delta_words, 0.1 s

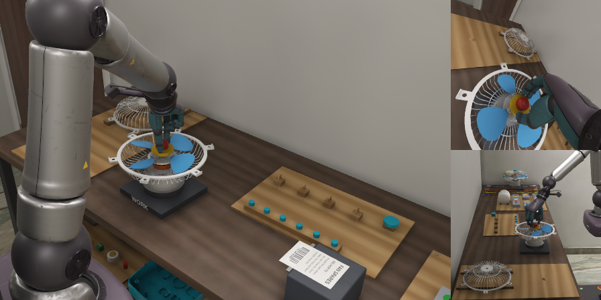R -137 595 1016, 0 100 -1, 1 1 100, 39, tips 15 20 125, 24 73 126, 6 74 125, -10 40 66, -22 39 60. Base. Camera 751, 2 52 86, 100 -3 0

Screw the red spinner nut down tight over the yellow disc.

R right 1 up 1 away 1 ccw 22 close 1t500500500i500500500m499501500r500500500l500500500 B500500500
